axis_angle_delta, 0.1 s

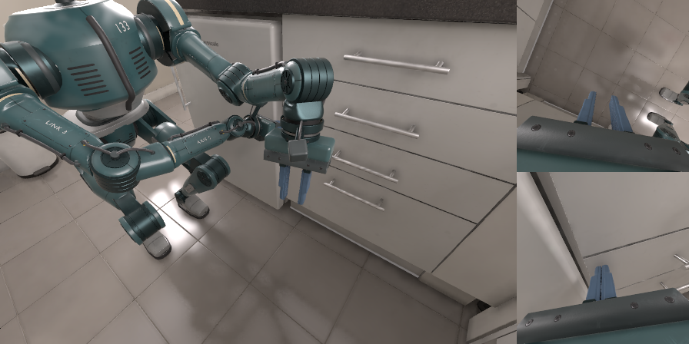R 386 341 561, 21 92 -34, 98 -20 8, 0. L 617 37 635, 5 -22 -97, -97 -25 0, 26. Camera 776 -222 976, -51 54 -67, 77 63 -8

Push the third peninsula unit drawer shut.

right position: -0.9 -3.1 1.1; rotation: 0.21 -0.26 -0.94 0.1; gripper: 2.8
left position: 0.0 0.0 0.0
